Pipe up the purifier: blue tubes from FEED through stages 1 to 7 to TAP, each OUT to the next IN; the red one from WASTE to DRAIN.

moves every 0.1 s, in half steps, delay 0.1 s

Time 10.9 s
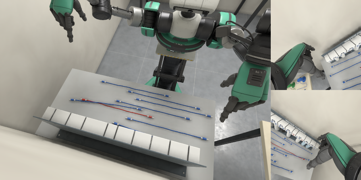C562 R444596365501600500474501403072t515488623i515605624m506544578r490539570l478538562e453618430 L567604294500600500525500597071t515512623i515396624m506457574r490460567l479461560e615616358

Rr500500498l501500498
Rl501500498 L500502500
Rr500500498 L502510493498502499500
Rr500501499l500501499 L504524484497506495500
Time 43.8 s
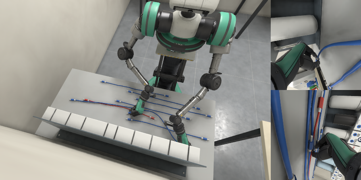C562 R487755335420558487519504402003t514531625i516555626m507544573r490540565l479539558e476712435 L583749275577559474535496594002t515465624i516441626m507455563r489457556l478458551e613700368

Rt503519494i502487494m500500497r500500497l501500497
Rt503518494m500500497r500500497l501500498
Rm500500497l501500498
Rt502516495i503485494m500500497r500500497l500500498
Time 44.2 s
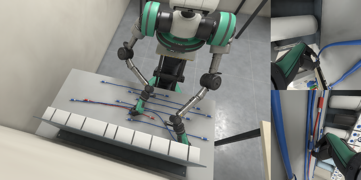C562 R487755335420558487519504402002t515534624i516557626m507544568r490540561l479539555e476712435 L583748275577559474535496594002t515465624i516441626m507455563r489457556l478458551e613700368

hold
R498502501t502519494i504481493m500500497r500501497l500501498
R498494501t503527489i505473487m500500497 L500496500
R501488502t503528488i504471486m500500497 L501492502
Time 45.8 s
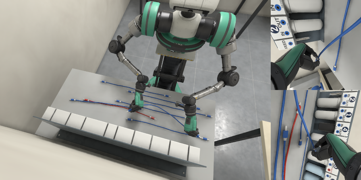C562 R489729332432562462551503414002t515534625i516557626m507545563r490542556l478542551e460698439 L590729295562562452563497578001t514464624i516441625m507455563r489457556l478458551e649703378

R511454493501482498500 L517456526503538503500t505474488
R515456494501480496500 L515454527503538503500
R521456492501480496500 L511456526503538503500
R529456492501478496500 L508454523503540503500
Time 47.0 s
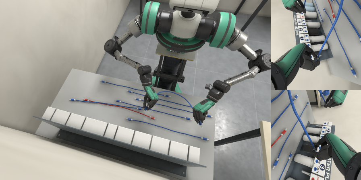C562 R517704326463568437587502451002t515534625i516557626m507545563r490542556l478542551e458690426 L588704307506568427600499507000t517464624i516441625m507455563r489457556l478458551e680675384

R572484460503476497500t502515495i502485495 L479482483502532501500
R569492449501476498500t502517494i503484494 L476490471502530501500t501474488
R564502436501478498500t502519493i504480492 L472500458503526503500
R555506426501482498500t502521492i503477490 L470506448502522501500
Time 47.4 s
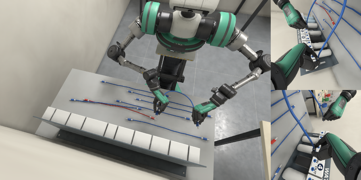C562 R531702315475570433594501465002t516534624i519557627m507545563r490543556l478542551e466690412 L582702302491570429599500487000t516464624i516441625m507455563r489457556l478458551e677675380

R546512424501486498500t503524490i502475488 L471510444502518499500
R535512429501490498500t505526489i500472486 L475512445502516499500
R523512440499492498500t507528488i501470485 L478512450500510500500e460512467
R512510451i505470485 L483508459500506500500
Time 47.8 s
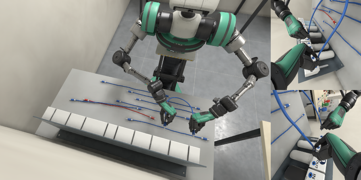C562 R539705301481571432596500473001t514534624i516557626m507545563r490543556l478542551e475688402 L577705290483571431597500476000t516464624i516441625m507455563r489457556l478458551e667680372

R503508464500498500500i506471486 L488506470500504500500t501477490i504523490
R500504475500498500500t505526489i505474488 L492504479t500485495i503515495m500500499
R496502486t504518494i503482493 L497502488t499489496i501512496
Rt503514495i503486495 Lt501489496
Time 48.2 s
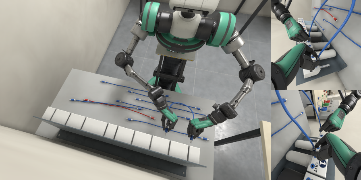C562 R540706295482571432597500475002t516534624i516557626m507545563r490543556l478542551e478688398 L575706285482571432597500474001t515464624i517441626m507455562r489457556l478458551e663681369

hold
Rt501515495 Li502512496m500500501
hold
L500500500
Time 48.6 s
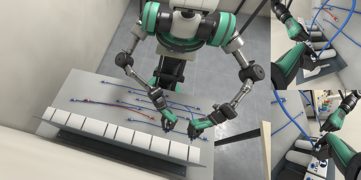C562 R539706295482571432597500475002t517534624i517557627m507545563r490543556l478542551e478688399 L575706285482571432597500474002t515465624i516441626m507455563r489457556l478458551e663681369

hold
hold
hold
hold
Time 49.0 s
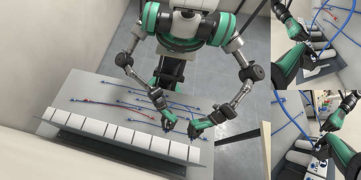C562 R539706295482571432597500475002t516534624i517557627m507545563r490543556l478542551e478688399 L575706285482571432597500474002t515465624i516441626m507455563r489457556l478458551e663681369

hold
R498500494496500501500 L498500494
R496502486490500503500 L497500488
R495504481488498503500 L495500483498500501500
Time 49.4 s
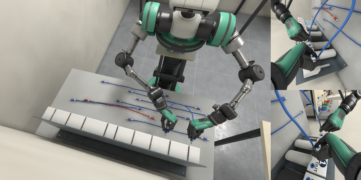C562 R539706294482569430597500475002t516534624i517557627m507545563r490543556l478542551e478688399 L575706284482571432597500475002t515465624i516441626m507455563r489457556l478458551e662681368

R492504479486498504500 L495500481
R493502481488500503500 L497498480498498501500
R493502483492500502500 L495498483
R496500486 L496500486
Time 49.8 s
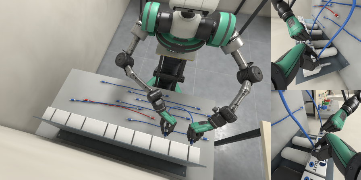C562 R538707289481563425597500475002t516534624i517557627m507545563r490543556l478542551e479688399 L574706280482570431597500475002t515465624i516441626m507455563r489457556l478458551e660681367

R496500486 L497500488
R499498488 L497500488
R497498490 L497498488
R498500492t500516495i501483494 Lt502485495i502514495
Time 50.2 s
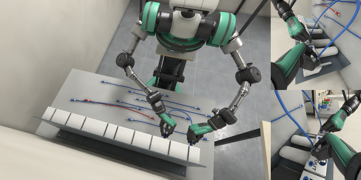C562 R537707288481563424597500476002t517534624i517557626m507545563r490543556l478542551e480688398 L573706278482570431597500475002t517464624i516441626m507455563r489457556l478458551e658682366

Rt501519493i502480492 Lt501482493i502517493
Rt501521492i503478490 Lt501480492i503520492
Rt501524491i504475489 Lt501477491i504522491
Rt501527489i504473487 Lt502475489i505524489
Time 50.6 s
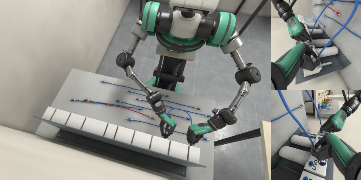C562 R537707287481563424597500476001t518534624i517557626m507545563r490543556l478542551e480688397 L573706278482570431597500475001t517464624i516441625m507455563r489457556l478458551e658682365

Rt501529488i505471486 Lt502474488i505526488
hold
hold
hold
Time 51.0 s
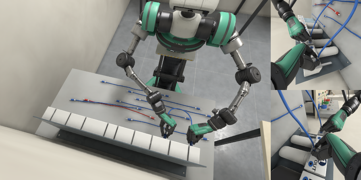C562 R537707287481563424597500476001t518535624i516557626m507545563r490543556l478542551e480688397 L573706278482570431597500475000t517463623i516441625m507455563r489457556l478458551e657682365

hold
hold
R495502489500496500500t501531486i507468484 L501502487500504500500t501472487i505529486
R490504484500492500500t501533484i507466482 L503504481500510500500t501471486i506530485
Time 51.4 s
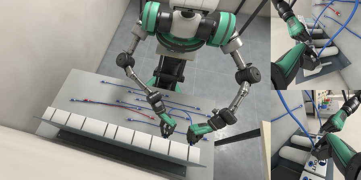C562 R537707287482563424597500478001t518535624i516557626m507545563r490543556l478542551e480687397 L573706278481570431596500473000t517463623i517441625m507455563r489457556l478458551e657682365

R486504477500486500500 L503504472498514501500t501470485i506531484
R482506470500484500500i507465481 L502504467498516501500
R483506467500484500500 L501504465500518500500
R481506466498484501500 L500504463500516500500t501471486i506532483
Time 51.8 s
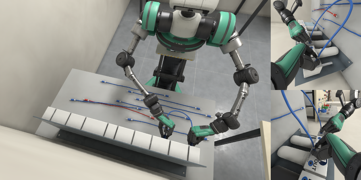C562 R536707285490563423599500487000t520536624i516557626m507545563r490543556l478542551e480685396 L573706276473570434593500463000t518463623i516441625m507455563r489457556l478458551e653682363

R481506466498488501500 L501504463498512501500
R479508466500492500500 L501506463498508501500
R479508468500494500500 L501508465498506501500
R481508468t497530486 L500508467500504500500
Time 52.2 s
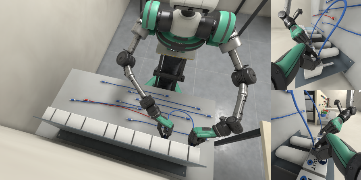C562 R536707285497563422600500496000t523538623i516559627m507545563r490543556l478542551e481684395 L574706275468570436589500455000t521461622i517439626m507455563r489457556l478458551e650681361

R482508470498498501500 L500508467
hold
hold
R486510471
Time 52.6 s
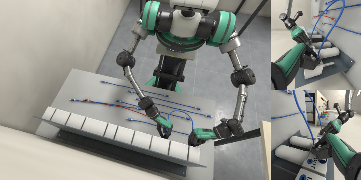C562 R535707284498563422600500498000t524540622i516560627m507545563r490543556l478542551e481684395 L573706274467570437589500453000t522460622i516439626m507455563r489457556l478458551e649681360

R486510471
hold
hold
Rt497525488i507463481 L500508475t498476488i506533484
R489510476t497513495i503481493 L499508480t498488495i502517494
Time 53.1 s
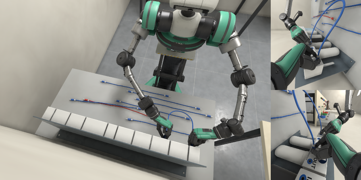C562 R535707284498563422600500498000t525540622i516560627m507545563r490543556l478542551e481684395 L573706274467570437589500454000t522460622i516439626m507455563r489457556l478458551e649681361

R493508483t499500500i500501500 L498506486t500501500i501500500
R497508490t499499500e492494502 L497506490i501499500
R501508498t499498500i500501500e492494502 L497506497t499502500i500499500
R505504505t499498500i500501500e495498503 L499502504t500502500i500499500
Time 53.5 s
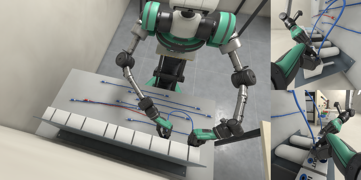C562 R535707283497562422600500497001t525538623i516562627m507545563r490543556l478542551e479684395 L573706273468570437589500454001t522462622i516436626m507455563r489457556l478458551e650681361

R506500509t500497500i500503500e499504502 L501498510t500503500i500497500
R506498509t495489501i499508498m500500502r500500503l500499501 L500496508t497511501i500493499m500501505r500500503l500501503
Rt492483501i499508498m500499507r500500504l501498505 Lt494514501i499494499m500501506r500502506
R498498501t491487501m500499505r500499504l500498504 L500498500t494510502i499497500m500500506r501504505l501503504
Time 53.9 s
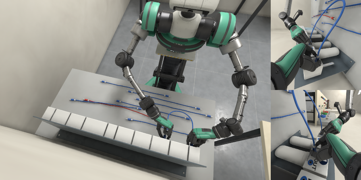C562 R536707285497562422600500496014t521528624i515569626m507544565r490543558l478541553e479684396 L573706274468570436589500455013t519472623i516431625m507456567r490457559l478459553e651681362

R498498501500502500500t495495501i500502500m500500506r500497506l500499506 Lm500500506r500502505l501501504
R500500506494506502500t497501501m500500506l500499504 Lt497502501m500500505r500499503
R504502514488508503500i500499500m500500502l501499504 Lt497502501m500501503r500499503l500499503
R508506521482512503500m500500502r500500502 Lt496503500m499500502r500500502l500500502
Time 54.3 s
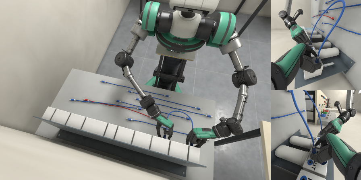C562 R536707286494559420600501493019t515523625i515571626m507544572r490540564l478539559e477685398 L573706275468570436589500455016t518474624i515430626m507457573r490459564l478460558e651681362

R509506527478516502500t500504500i500496500m499500502r500500502
R510506528476518502500t500505500i500495500 Lt495504500r500501501
R510504528476516502500t500502500i500497500 Ll501500501
R509504525478514504500t500509498i501491498m500500499r500500499l500501499 Lt495504501
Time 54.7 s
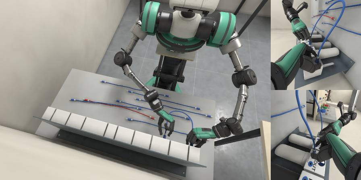C562 R538708291484546413598500482013t515527625i515567626m506543574r490540566l479539560e476693405 L573706275468570437589500455017t517475624i515430626m506456574r490460566l478461559e651681362

R507504517482512503500t500501500i500498500m500500501r499500500l500501500 Lt494504501
R504502509488508501500t501507498i501493498m500500499r500500499l500500499
Rt500497501i499502501m500500501r500500501l500500501 Lt494505500
Lt494505500
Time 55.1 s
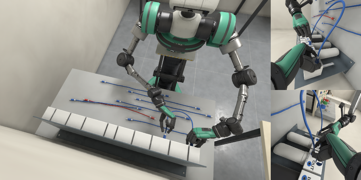C562 R538708294478537410597500476005t516532624i516562624m506543573r490540565l479539559e479700409 L573706275468570437589500455017t516475625i515430626m506456574r490460566l479461559e651681362

Ri499503501 Lt493505500
Lt493505500
Lt493506500
hold
Lt493506500
Rt500505500i500497500
R499500498501500502500t500507500i501495500
Rt500507500i501495500 Lt493506500
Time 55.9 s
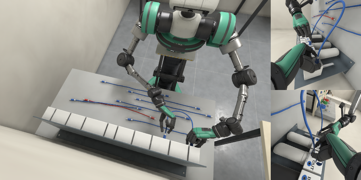C562 R538708294478537410597500476007t515531625i515563626m506543574r490540566l478539560e479700409 L573706275468570437589500455018t516476624i515430626m506456574r490460566l479461559e651681362

Rt500506500i501494500 Lt492506500
Rt500506500i500495500
Rt500506500i500494500
Rt499507500i500494500
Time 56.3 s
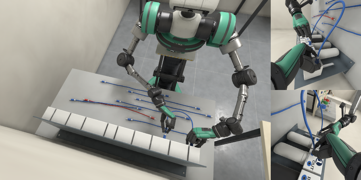C562 R538708294478537410597501476000t515538625i516557626m506543574r490540566l478539560e479700409 L573706275468570437589500455018t515476624i515430626m506456574r490460566l479461559e651681362

Rt500508499i501493499
R499502496t500505498i501495499
R498502494t501520493i503481493m500500498r500500498l501500498
R498502492t503535484i506467484m500500497r500500497
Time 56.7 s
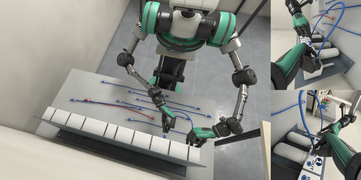C562 R539708294478537410597500476000t515538626i516555627m506543574r490540566l478539560e479700409 L573706275468570437589500455018t515477624i515430626m506456574r490460566l479461559e651681362

R496500491t505545476i509459475m500500497r500500497l501500497
R494500487m500500497r500500497
R493500481m500500497r500500497l501500497
R492500477m500500497r500500497
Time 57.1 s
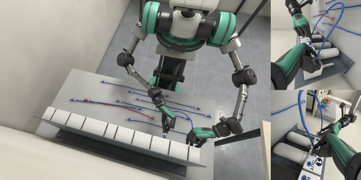C562 R539708293478538410597500476000t516539626i516554626m506543570r490540563l479539557e479699409 L573706275468570437589500455019t514477624i515430626m506456574r490460566l479461559e651681362

R489500474m500500497r500500497l500500498
R486500471m500500497r500500497l500500498 Lt495504501
R483502467m500500497l500500498
R481502466m500500497r500501498l500501498 Lt502499500
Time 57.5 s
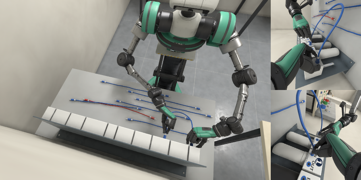C562 R539708292479538410597500477000t516539626i516554626m506544566r490540559l479540553e479698407 L574705275468570436589500455022t510481625i515430626m506456574r490460566l479461559e651681362

R479502466t504541479i508462478 Lt503498500
Rt503536482i507467482m500501498l500501499 Lt504497499
R485504473t503534484i506469484m500501500r499502499l500501499 Lt503497500
R483502474t502532486i505471486r499502500l500501500 Lt502498500
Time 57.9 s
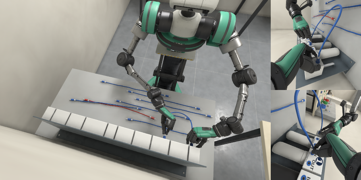C562 R538707291479538410597500477000t516539626i516554626m506544564r490541558l479541552e479698407 L573705275468570436589500455020t513478625i515430626m506456574r490460566l479461559e651681362

Rt501526490i504477490m500500502l500500501 Lt502498500
Rt501520493i503482493m500500502r500500502
Rt499514496i501488496m500500503r500499502l501499502
Rt499513496i500489496m500499503r500499503l501499503
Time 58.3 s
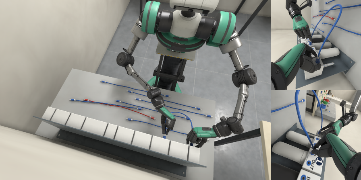C562 R538707291479538410597500477000t518539626i520555627m506544566r490542558l478541553e478697407 L573705275467570436589500455019t515477625i515430626m506456574r490460566l479461559e651681362

Rm500499503r500499503
R485504475m500500503
R488504478t499505498i500496498m500500503r500500502l500500502
R491504482t499493499i499507499m500500504r500500502
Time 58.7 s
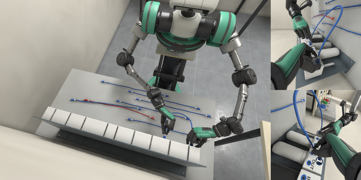C562 R537707292479538410597500477000t516539626i517556626m506544570r490541562l479540556e478698407 L573705275468570436589500455018t515476625i515430626m506456574r490460566l479461559e651681362

R494506487t499485499i498514499m500500504r500499503l500500502
R500506492t499484499i498515499m500500502r500499503l500500502 Lt499500500
R505504505t499490499m500500502r500500502
R506500509i500503500m500500501 Lt496503500
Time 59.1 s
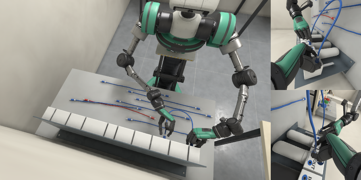C562 R537708290478538410597501476018t515524624i515570625m506544574r490540565l478540559e479698407 L573706274468570436589500455016t518474624i515430626m506456574r490460566l479461559e651681362

Rr500500501l501499501
R502496501t500502500i500498500 L499496498t495504500
R501490502t501505500i500497500 L501490502
R502480508t501515497i501488497m500500498r500500498l500500498 L502480506498500501500t495503500
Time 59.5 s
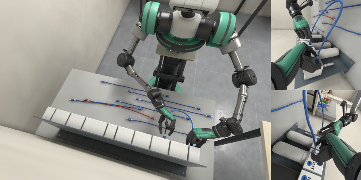C562 R538707291478537410597500476016t515525624i516569625m506544574r490540566l479539560e479698407 L573705275468570437589500455018t516476624i515430626m506456574r490460566l479461559e651681362

R502470514502500499500t500502500i500497500m500500499r500500499l500501500 L504470515496498501500t495503500
R504464522506500498500t501510497i501489497m500500498r500501498l500500499 L509466527494494502500t499499500i500502499
R501466529512502497500t500493502i499505502m500500501r500500501l500500501 L515472542488488503500t502494499i500507498e561494534
R503474534515502496500i499505501 L520480551483482507500t503486497i501514496m500500497r500500497l500500498e575494549
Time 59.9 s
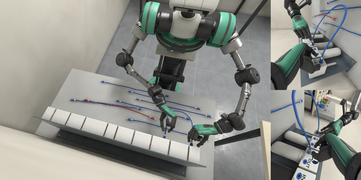C562 R538701295478541412597500476003t516534623i516561624m506543573r490540565l479539559e477697408 L575699279470567432591499459016t513476624i516432625m506456574r490460566l479461559e659680366

R501480537519502495500t499492502 L522490558481478507500t502499500i500501500m501500500r500500501l500501500
R501482535519502495500 L519492557482478509500t502493499i501506499m500500499r500500499l500500499
R501486527515502496500 L512494546486484508500t500506502i499493502m500500502r500500502l500500501
R501490518510500497500 L506494530489490505500r500500501
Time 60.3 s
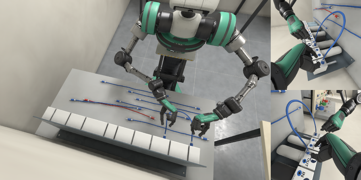C562 R539698302478552418597500475014t515526625i515567625m506544574r490540566l478539559e475695408 L579697290477556420596500472006t516469623i516439624m506457573r490460565l479461559e673678376

R500496508506500498500 L504496514
hold
L500500500500500500500
hold
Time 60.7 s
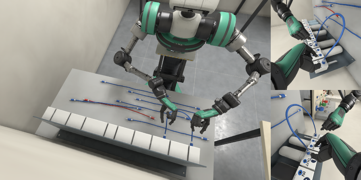C562 R539698303479555419597500475014t515526625i515568625m506544574r490540566l478539559e474694407 L579697292478554418597500474015t515474624i515433625m506457574r490460566l479461559e675677378

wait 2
B498503500
B492509500
B484518500
B476526500
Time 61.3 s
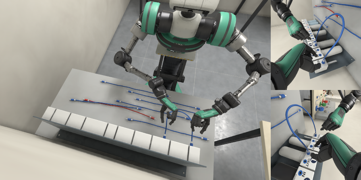C562 R540698304479555419597500475014t515526625i515568625m506544574r490540566l478539559e478694409 L581697292479554419597499474015t515474624i515433625m506457574r490460566l479461559e678678380

B472531500
B470533500
B471532500
B475528500
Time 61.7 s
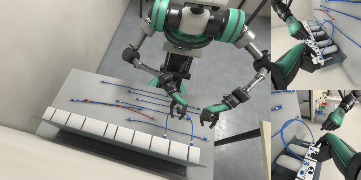C562 R559698314479554419597500475014t515526625i515568625m506544574r490540566l478539559e494694417 L599696302478554418597500474015t515474624i515433625m506457574r490460566l479461559e694677388

B481521500
B489512500
R493502498
hold
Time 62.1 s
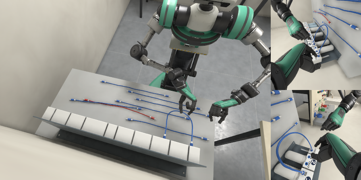C562 R567697318478554419597501474014t515526625i515568625m506544574r490540566l478539559e501694421 L607696306478553418597500474015t515474624i515433625m506457574r490460566l479461559e701677392

hold
hold
hold
hold
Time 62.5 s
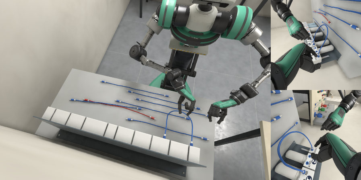C562 R565698317479555419597500475014t515526625i515568625m506544574r490540566l478539559e501694421 L606697305478554419597500474015t515474624i515433625m506457574r490460566l479461559e701678392

hold
hold
hold
hold
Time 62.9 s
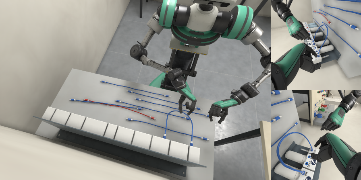C562 R565698317479555419597500475014t515526625i515568625m506544574r490540566l478539559e501694421 L606697306478554418597500474015t515474624i515433625m506457574r490460566l479461559e701678392

R492500502502502499500 L496500501502498499500
R481500505 L492500502502496499500
R465500507504506499500 L485502504506494498500
R451502511506508498500 L479502506508492498500
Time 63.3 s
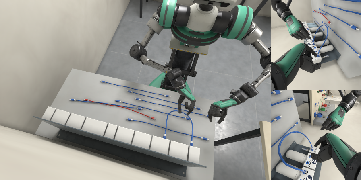C562 R563698318478555420596500473014t515526625i515568625m506544574r490540566l478539559e499694423 L605697306480555419597500476015t515474624i515433625m506457574r490460566l479461559e700678391

R435502513509512496500 L470502506510490499500
R421502515511514495500 L465504507512486499500
R410504520514516496500 L463508510514484496500
R405508525514518496500 L464510514514480496500
